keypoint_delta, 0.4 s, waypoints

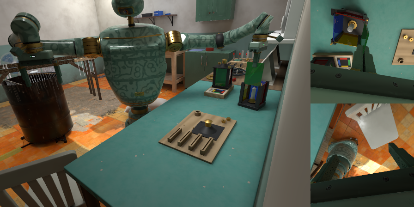R -465 184 687, 0 100 0, -98 0 -17, 110. L 526 223 938, 0 100 -1, -76 0 -65, 2. Base. Camera 477, -2 41 91, 100 6 0

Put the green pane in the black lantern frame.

R500500500 L500572499503500504496500498 B500500500
